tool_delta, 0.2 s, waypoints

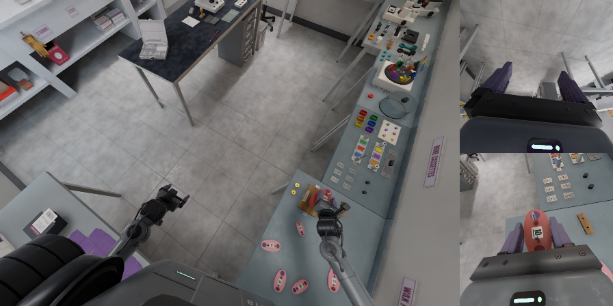R 482 828 85, 44 60 66, 84 -1 -55, 53. L -254 801 103, 9 90 43, -86 -15 48, 94. Base. Camera 984, 0 93 36, 100 0 0

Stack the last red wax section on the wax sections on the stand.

R480500515501499501490 L500500500 B500500500
